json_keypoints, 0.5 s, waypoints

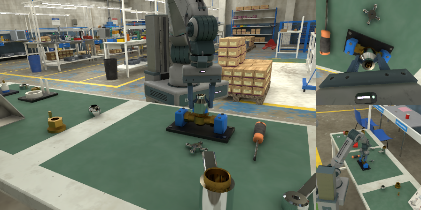R 459 -254 93, 0 0 -100, -60 -80 0, 50. Base. Camera 964 -731 325, -80 51 -32, 54 84 -4
{"arm": {"points": [458.8, -254.4, 212.7, 479.9, -226.1, 92.8, 438.0, -282.3, 92.6]}, "base": [0.0, 0.0, 0.000]}

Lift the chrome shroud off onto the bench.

{"arm": {"points": [457.8, -254.2, 267.5, 485.7, -242.4, 147.6, 430.3, -265.4, 147.4]}, "base": [-0.2, 0.0, 0.000]}
